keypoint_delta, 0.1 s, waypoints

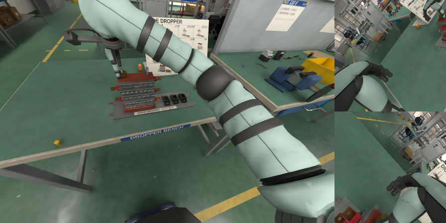R -158 220 379, 1 100 -1, -29 1 96, 64, tips 13 -2 104, 20 74 105, 6 74 105. L -448 76 109, 0 100 0, 9 0 -100, 72, tips 12 3 105, 21 -82 105, 5 -82 105. Base. Camera 397, 7 76 65, 100 -9 0

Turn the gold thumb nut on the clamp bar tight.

R501501521497501511501499494t500509501i500500500 L498501502502499495502501504t500500500i500499500m500500500 B500500499
